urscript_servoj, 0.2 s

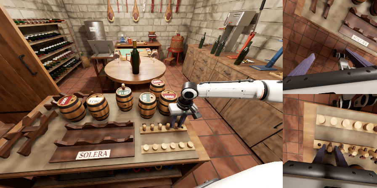R joints 95 69 -113 115 84 -73 -118, 388 -327 60, 0 0 -100, 26 97 0, 35. L joints 128 86 -104 122 106 -109 58, 320 390 270, 0 0 -100, 34 -94 0, 128. Torso joints 399. Base. Head -19 39. Camera 151 -28 560, 74 -25 -63, -33 -94 0
servoj([1.6623, 1.2005, -1.9652, 2.0157, 1.4669, -1.2798, -2.0534]) # right
rq_move(184) # right
servoj([2.2369, 1.4944, -1.8123, 2.1215, 1.8438, -1.9034, 1.0179]) # left
rq_move(0) # left
set_torso([0.399])
set_base([0.000, 0.000, 0.0000])
set_head([-0.3334, 0.6778])

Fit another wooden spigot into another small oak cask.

rq_move(254) # right
